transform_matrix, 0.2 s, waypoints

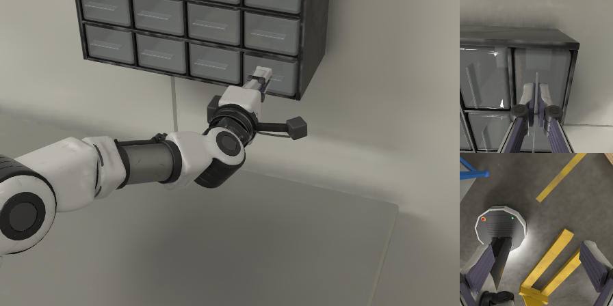R 534 -416 1312, 0 0 -100, 0 -100 0, 96. L 820 620 1194, 70 71 0, 0 0 -100, 3. Camera 340 -309 1845, 33 72 -61, 91 -42 -1
right matrix: 1.000 0.001 -0.002 0.534 0.001 -1.000 0.001 -0.416 -0.002 -0.001 -1.000 1.312; gripper: 0.096
left matrix: 0.711 0.004 0.703 0.820 -0.703 0.003 0.711 0.620 0.001 -1.000 0.005 1.194; gripper: 0.003

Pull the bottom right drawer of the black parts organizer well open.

right matrix: 1.000 0.001 -0.001 0.534 0.001 -1.000 0.001 -0.416 -0.001 -0.001 -1.000 1.313
left matrix: 0.705 0.002 0.710 0.802 -0.710 -0.005 0.705 0.602 0.005 -1.000 -0.002 1.193; gripper: 0.000
